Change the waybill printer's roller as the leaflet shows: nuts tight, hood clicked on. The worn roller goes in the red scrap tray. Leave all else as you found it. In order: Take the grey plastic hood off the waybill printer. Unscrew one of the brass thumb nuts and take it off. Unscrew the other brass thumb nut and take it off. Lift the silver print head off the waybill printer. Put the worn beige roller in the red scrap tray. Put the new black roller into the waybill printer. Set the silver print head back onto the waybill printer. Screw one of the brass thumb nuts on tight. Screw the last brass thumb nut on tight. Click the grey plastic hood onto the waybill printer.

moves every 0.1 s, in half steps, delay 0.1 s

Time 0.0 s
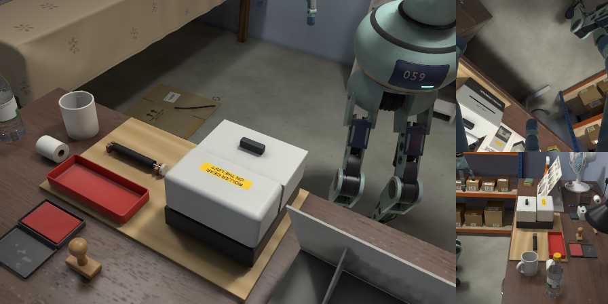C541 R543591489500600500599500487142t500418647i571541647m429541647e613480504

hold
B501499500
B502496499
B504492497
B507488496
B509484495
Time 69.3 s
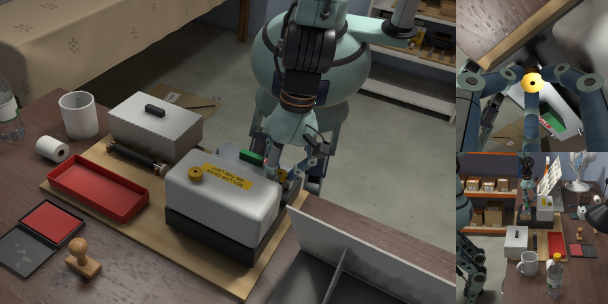C541 R532634390495600492400495500021t500482646i516510646m483509646e544496438

R500500500505380509500t500509496i489491494m513494494
R500500500505382509500t500510496i487490493m515493493
R500500500505384509500t500511495i485490491m516492491
R500500500505382511500
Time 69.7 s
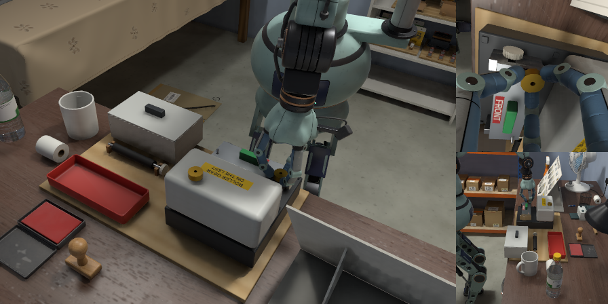C541 R532634390496600492438491422021t500482646i516510646m483510646e544496438

R500500500505382511500m517491491
R500500498505384509500i486490492
R500500498505382509500
R500500498505382509500
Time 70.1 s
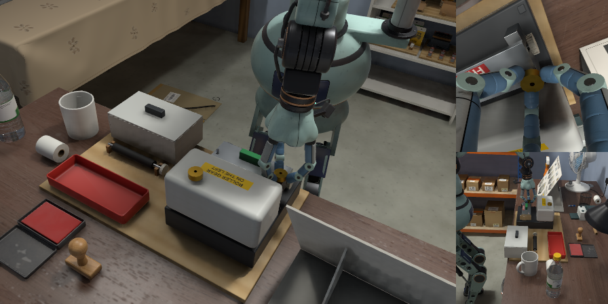C541 R532634390496600493532494405021t500482646i515509646m483509647e544496438

R500500500505382509500
R500500500503380512500
R500500500503380512500
R500500500505384509500
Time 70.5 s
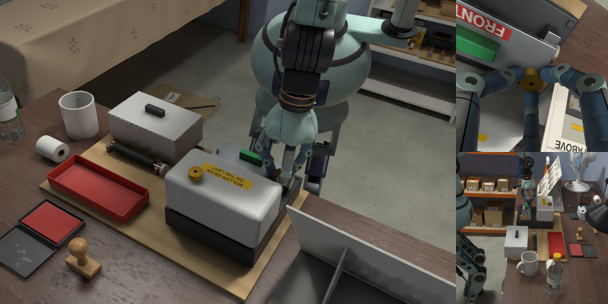C541 R532633390496600492590500456021t500482646i515509645m483509647e544496438

R500500498505382509500
R500500498505382509500i487491493m517493490
R500500500503384510500
R500500500503386510500
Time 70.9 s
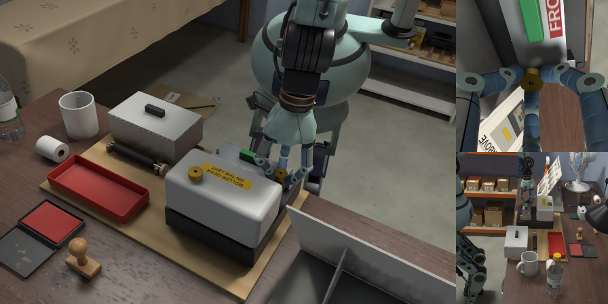C541 R532633390496600493591507541021t500481646i516509645m484509646e544496438

R500500500503402510500t500513494m515493492
R500500500503424508500
R500498500502458504500
R500500500500486500500
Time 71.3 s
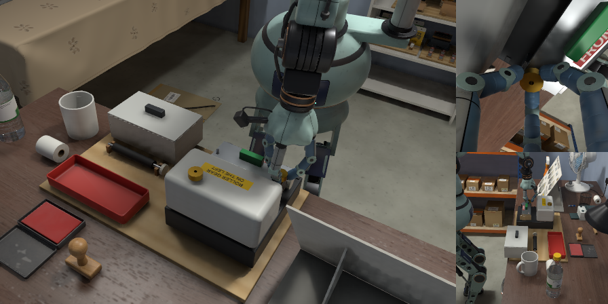C541 R532633390495600492540509591021t500481646i516508645m484509646e544496438

R500500500
hold
R500500500500500500500t500510496i489494495m511494495
Rt500503499i496498499m504498499
Rt500499500i501500500m499501500
Rt500497500i502501500m498501500
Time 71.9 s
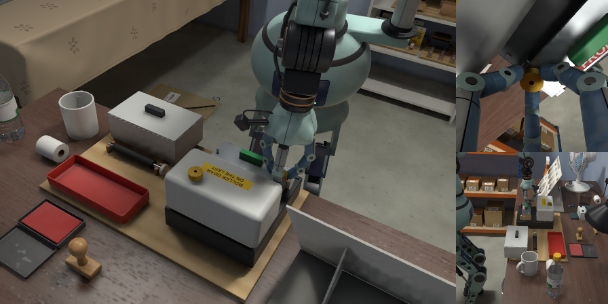C541 R532633390496600492534508594022t500481647i517509646m484510646e544496438

hold
hold
R500500500500504500500
R500496500498530498500
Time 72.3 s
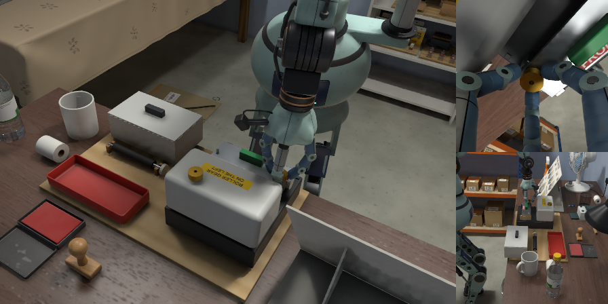C541 R532633390496600492535509593027t500478647i519509646m482511646e544496438

R500492500497560494500
R500492500497586492500
R500494500495608493500
R500496500495616491500
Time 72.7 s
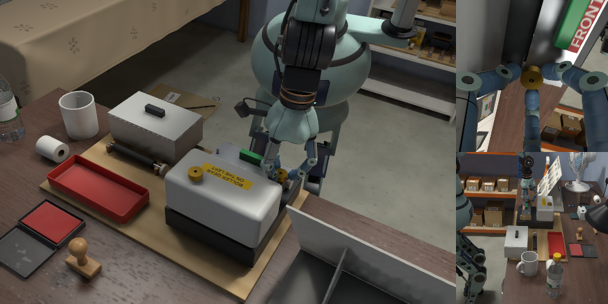C541 R532632390495600492583508555027t500478647i519509646m482511646e544495439

R500498500495616491500
R500500498495618491500i501501500m499501500
R502500498495616491500
R500500500495616491500t500499500
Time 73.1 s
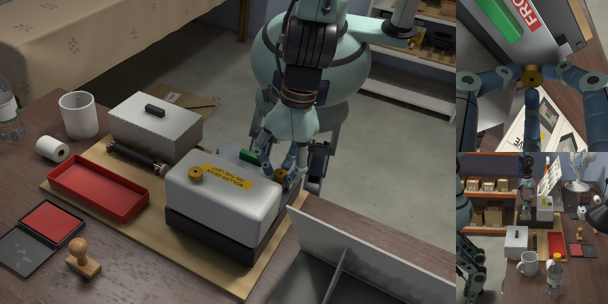C541 R532632390495600492598503481027t500478647i519510646m482511646e544495439

R500500500495616491500i501501500m499500500
R500500500495616489500
R500500500495618489500i500501501
R500500500495618491500
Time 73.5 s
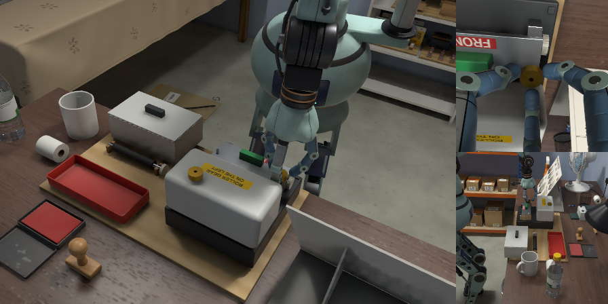C541 R532632390496600492549495413029t500477647i520511646m481511646e544495439

R500500500495620491500
R500500500495618491500
R500500500495618491500
R500500500495616491500
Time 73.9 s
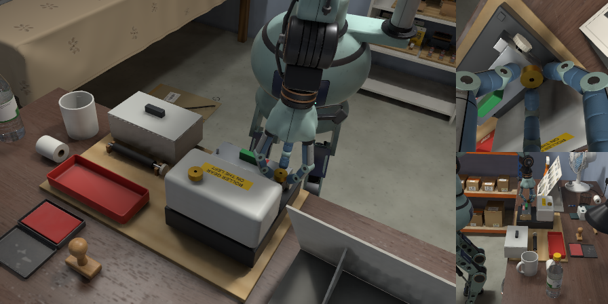C541 R532632390495600492453491412029t500477647i520511647m481511646e544495439

R500500500495618489500
R500500500495616491500
R500500500495616491500
R500504500495618491500
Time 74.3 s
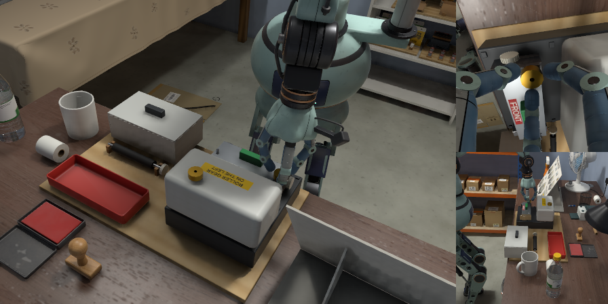C541 R532632390496600493402494481029t500477647i520511647m481511646e544495439

R500506500495616491500
R500508500495598493500i501501500
R500508500497574494500
R500506500498542496500
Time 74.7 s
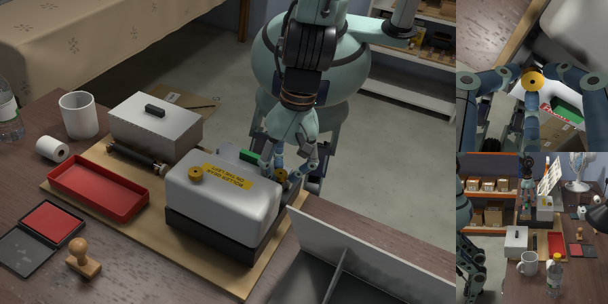C541 R532633390496600493414500551030t500477647i520511647m481511646e544496438

R500502500
R500500500500502500500
hold
hold
Rt500505500i495497500m503498501
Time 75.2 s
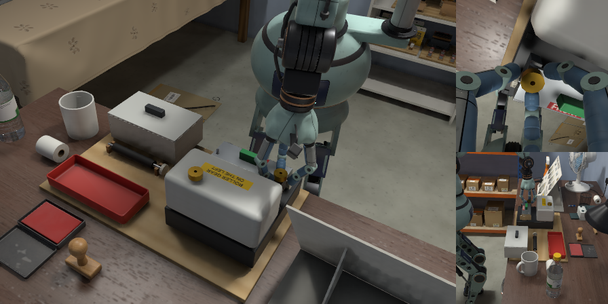C541 R532633390496600492418501557030t500477647i520512647m481511646e544496438

hold
Rt500505500i495497500m504498500
Rt500501500i498499499m502499499
Rt500505497i492496496m508496496
Rt500510495i486492492m514492493
R500500500500494500500t500513494i482490490m517490491
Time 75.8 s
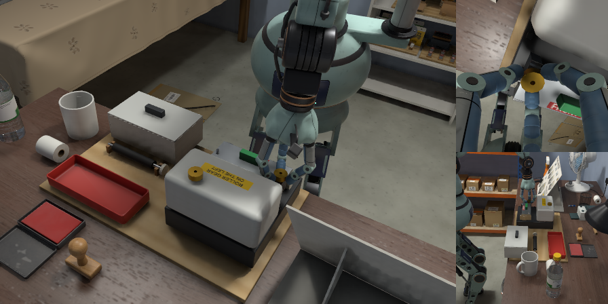C541 R532633390496600492418501557023t500481647i517510647m482510647e544496438

R500500500500470502500t500510495i485492492m514492492
R500498500503442506500t500508496i488494494m511493494
R500498500505412507500i489493494
R500500500505392509500t500509496i488492493m513494494
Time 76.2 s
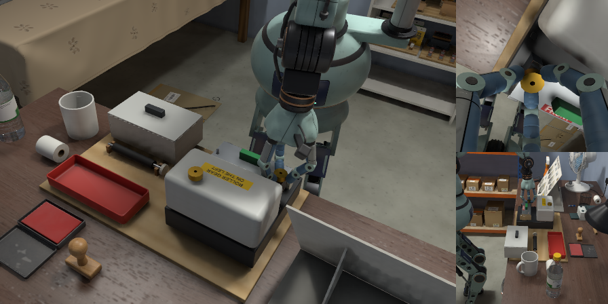C541 R532633390496600492407499537021t500482646i516510646m483509646e544496438

R500498502505386509500t500510496i487490493m515494493
R500498500505382509500t500509497i490491494m514495494
R500500500505382509500i489491494
R500498500505380509500t500510496i487490493m516494493
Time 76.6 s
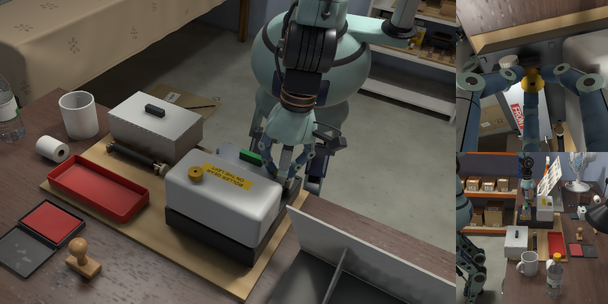C541 R532633390496600492410493457021t500482646i516510646m482509646e544496438

R500498500505382509500t500511495i486489492m517493491
R500500500505382509500i485489491m518492490
R500500498505382509500
R500500498505382511500
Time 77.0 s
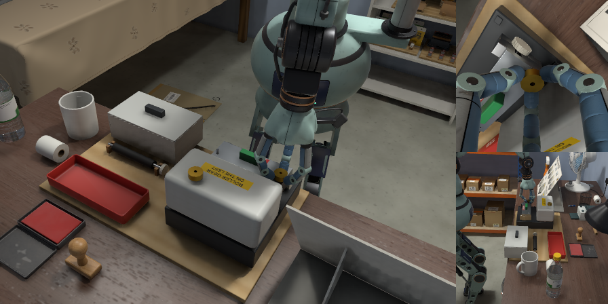C541 R532633390496600492488492401021t500482646i515510646m483509647e544496438

R500500498505380511500
R500498500505382509500
R500500500505382509500t500512494i487489492
R500500498503382510500
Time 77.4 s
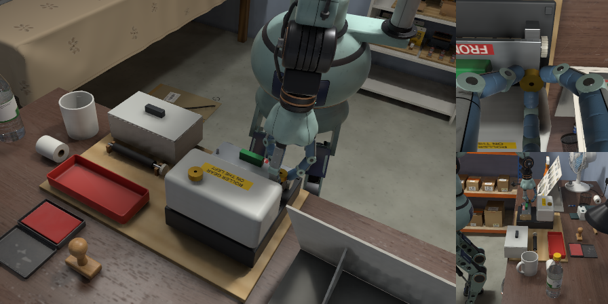C541 R532633390496600493561497421021t500482646i515509646m483509647e544496438

R500498498503384510500
R500500500505382511500
R500500500505382511500
R500498498505382509500
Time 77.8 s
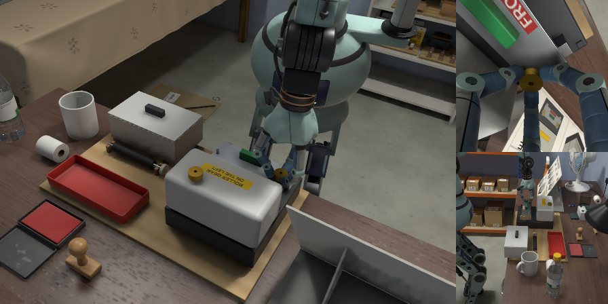C541 R532633390496600493600505508021t500481646i515508646m483509646e544496438

R500498498505382509500
R500500500503386510500
R500500500503400508500t500514494i486491493m516493492
R500498500503422506500
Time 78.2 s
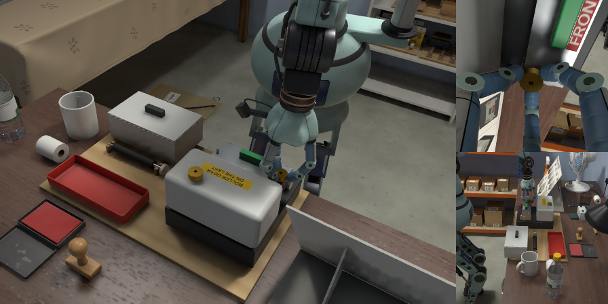C541 R532633390496600492558509581021t500481646i516508646m484509646e544496438

R502498500500458504500
R502500500500486502500
hold
hold
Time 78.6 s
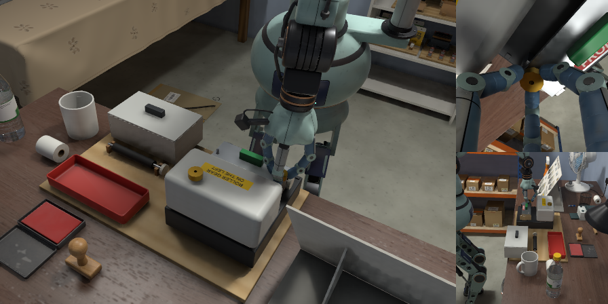C541 R532633390496600493534509594021t500481647i517508646m485509646e544496438

Rt500510495i488493494m511494494
Rt500504498i496497498m504498498
Rt500499500i501500500m499501500
Rt500497500i503502500m497502500
R500500500
hold
R500500500500504500500t500499500
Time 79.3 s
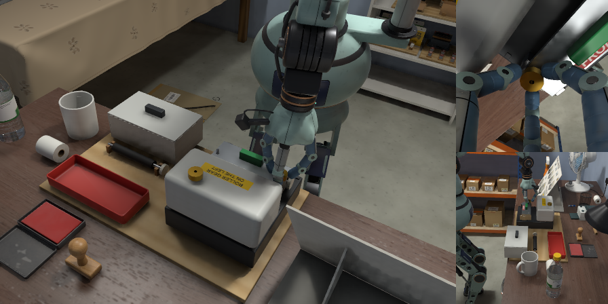C541 R532633390496600493534509593027t500478647i519510646m482511646e544496438

R500496500498530496500
R500494500497560494500i500501500m499500501
R500492500497588492500
R500492500495606493500
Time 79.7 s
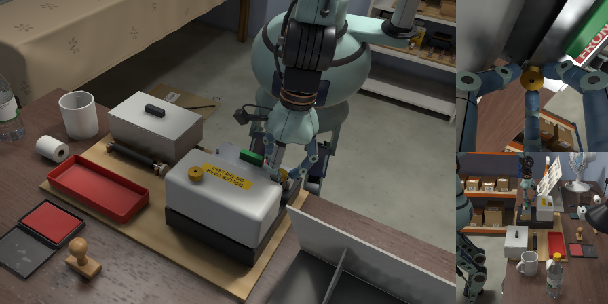C541 R532632390496600492562508578029t500477647i520511646m481511646e544495438

R500494500495616491500
R500498500495618491500
R500500498495618491500
R500500498495616491500
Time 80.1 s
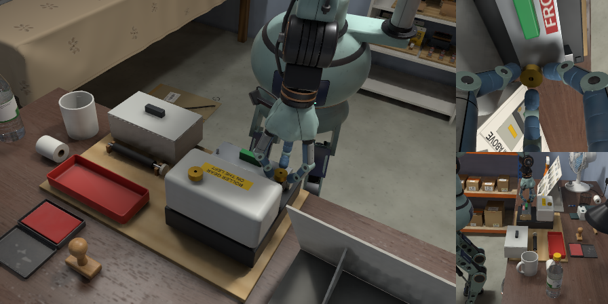C541 R532631390496600492599505514029t500477647i520511646m480511647e544495439

R500500500495616491500
R500500500495618491500
R500500500495618491500
R500500500495618489500
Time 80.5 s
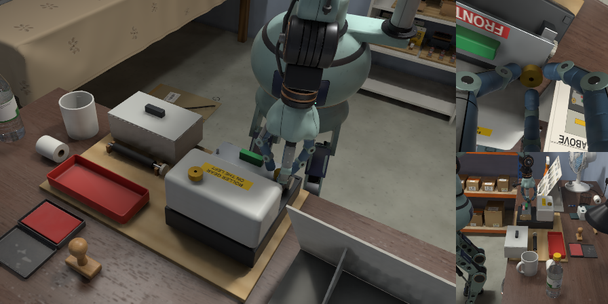C541 R532631390495600492574498433029t500477647i520511646m480511647e544495439

R500500500495616489500
R498500500495616491500
R500500500495616491500
R502500500495616491500
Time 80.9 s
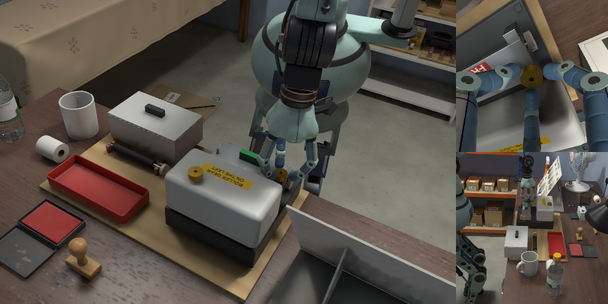C541 R532631390496600492484492402029t500477647i520511646m481511647e544495439

R500500500495616491500
R500500500495618491500
R500500500495618491500
R500502500495616491500
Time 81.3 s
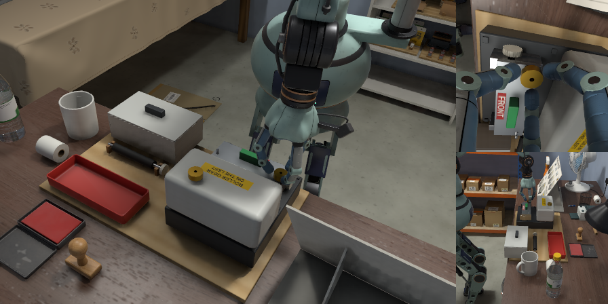C541 R532631390496600492413492451029t500477647i520511646m481511647e544495439

R500504500495616491500
R500506500495614491500
R500508500495598493500i501502501
R498508500497574494500
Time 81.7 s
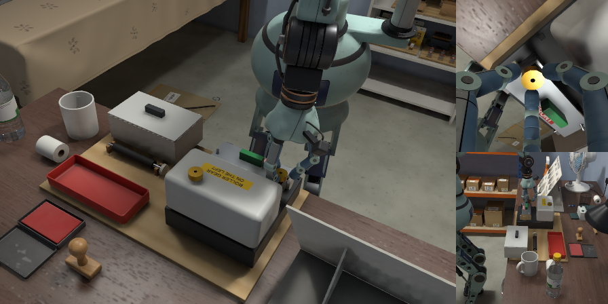C541 R532632390496600492403498525029t500477647i519511646m481511647e544495438

R500504500498540496500i501501500
R500502500498514498500
R500500500500502500500
R500500500
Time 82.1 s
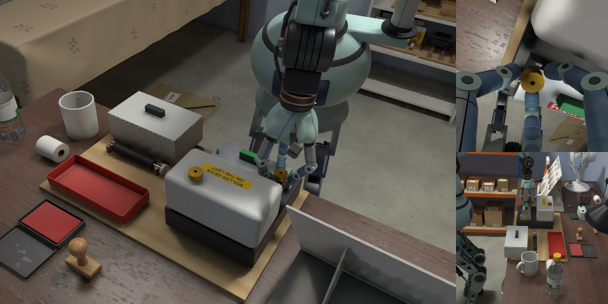C541 R532633390496600492418501557030t500477647i520512647m481511647e544496438

hold
Rt500505500i496497500m504498500
hold
Rt500505500m505497500
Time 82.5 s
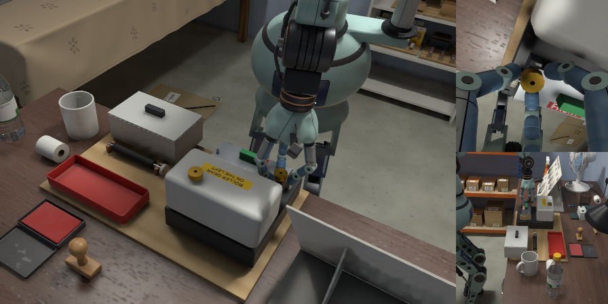C541 R532633390496600492418501557026t500480647i519511647m482510647e544496438

Rt500501500i499500500m501499500
Rt500506497i493496497m507496496
Rt500511495i487493494m513492493
R500500500500496500500t500514493i483490491m518490490
R500500500500470502500i484491491m517491491
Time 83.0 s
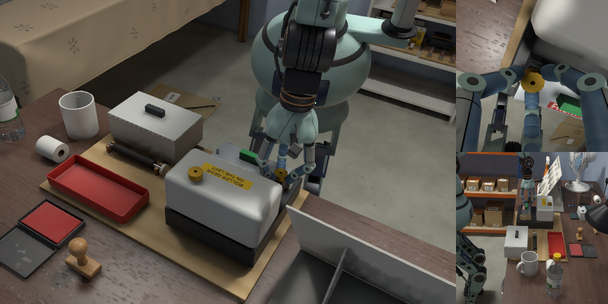C541 R532633390496600492417501556021t500482646i516510646m483509647e544496438

R500500500503440506500
R500500500505414507500t500508496i490493494m512494494
R500500500505394507500t500509496i489493494m513493493
R498500500505386509500t500510495i488492493m515492492
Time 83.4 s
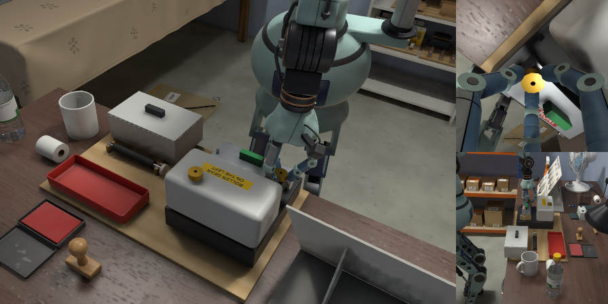C541 R532633390496600493400496509021t500482646i516510646m483509647e544496438

R500500500505384509500t500512495i486490492m516491491
R500498500505382509500m517491491
R500498500505384509500
R500500500505384509500
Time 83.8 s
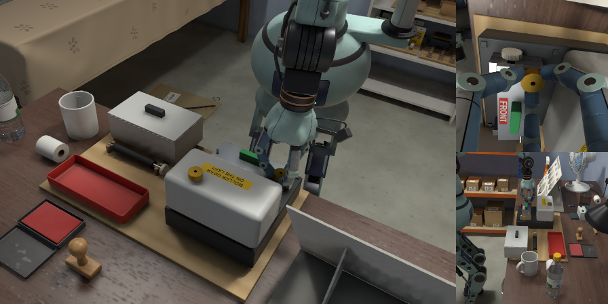C541 R532633390496600492438492422021t500483646i516510646m483509647e544496438

R500500498505382509500
R500500498505382509500
R500500498505382509500
R500500498503382510500
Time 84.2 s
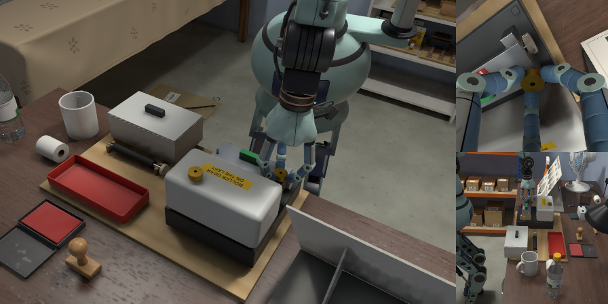C541 R532633390496600493522494403021t500482646i516510646m483509647e544496438

R500498498503382510500
R500498500503382512500
R502500500505382511500
R502500500505380511500
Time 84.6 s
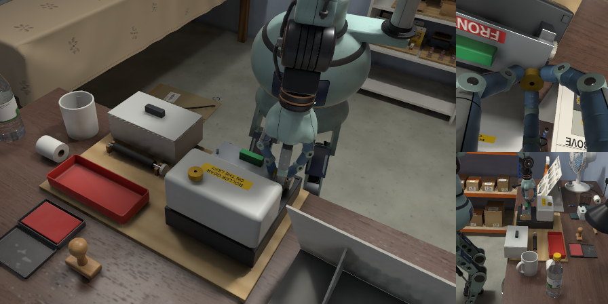C541 R532633390496600492583499445021t500482647i516509646m483509647e544496438

R500500500505380509500
R500500500505384509500
R500500500505384509500
R502500500503382510500
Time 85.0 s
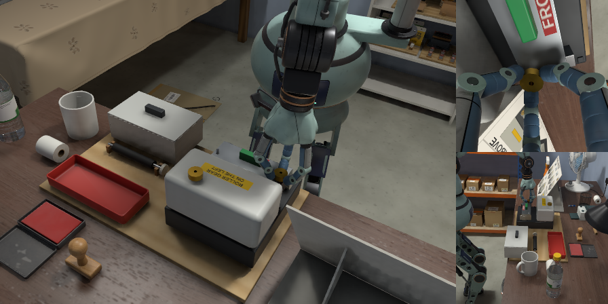C541 R532633390496600493591507541021t500481647i516509645m484508647e544496438

R500500500503386510500t500514493i487492493m517492490
R500500500503402508500
R500500500503424506500
R500500500502458504500
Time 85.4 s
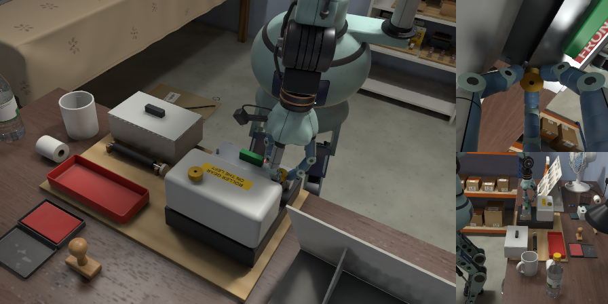C541 R532633390496600492546509588021t500482647i517508646m484509646e544496438

R500500500500486502500t500512494i488494494m513493493
Rt500510496i491495496m511494495
R500498500500500500500i490495496
hold
